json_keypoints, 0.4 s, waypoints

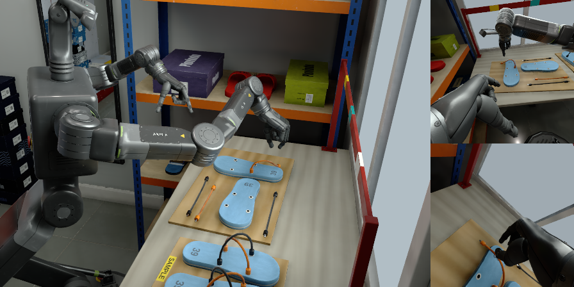R 678 -120 111, -2 -3 -100, 84 -54 0, 4, tips 16 33 123, 16 61 125, 6 43 73, -10 40 64, -21 39 58. L 391 114 188, -19 -46 -87, -93 37 0, 72, tips 15 12 123, 15 -105 124, 6 -43 74, -10 -40 66, -22 -39 59. Base. Camera -29 -1215 766, 36 82 -45, 92 -39 3
{"right": {"points": [680.0, -115.7, 230.9, 667.7, -113.2, 111.0, 687.7, -126.2, 111.0], "thumb": [15.6, 33.3, 123.5], "index": [16.0, 61.3, 124.7], "middle": [6.4, 43.1, 72.6], "ring": [-9.7, 40.0, 64.3], "little": [-21.4, 39.4, 57.9]}, "left": {"points": [413.7, 170.0, 291.6, 348.6, 131.5, 187.8, 433.7, 97.4, 187.6], "thumb": [15.2, 12.3, 123.0], "index": [14.9, -105.4, 123.6], "middle": [6.0, -43.3, 74.5], "ring": [-10.2, -39.9, 66.3], "little": [-21.6, -39.4, 59.4]}, "base": [0.0, 0.0, 0.000]}

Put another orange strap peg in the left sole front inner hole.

{"right": {"points": [670.8, -135.2, 188.0, 681.4, -108.9, 70.4, 699.2, -133.1, 70.4], "thumb": [15.5, 29.4, 124.6], "index": [15.5, 64.9, 125.6], "middle": [6.3, 43.3, 73.7], "ring": [-9.7, 40.1, 65.6], "little": [-21.4, 39.3, 59.1]}, "left": {"points": [413.7, 169.9, 291.6, 348.6, 131.5, 187.8, 433.7, 97.4, 187.5], "thumb": [15.1, 12.0, 123.1], "index": [14.8, -105.7, 124.2], "middle": [6.2, -43.2, 74.3], "ring": [-10.2, -39.9, 66.7], "little": [-21.4, -39.5, 59.4]}}
